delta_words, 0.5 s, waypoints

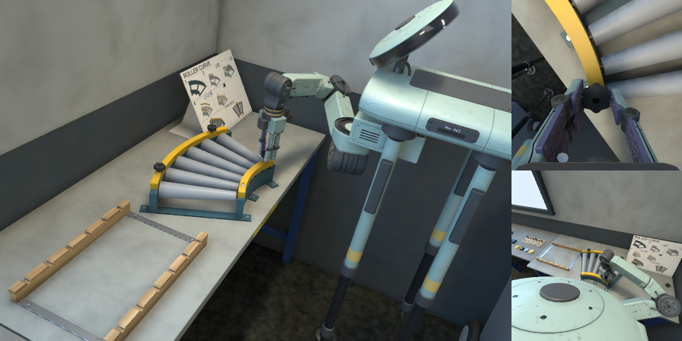R 142 752 1337, 0 100 0, -59 0 81, 33. Base. Camera 1668, 7 53 85, 99 -14 0

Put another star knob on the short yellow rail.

R left 1 down 2 away 1 tipaway 0 close 10 B500500500
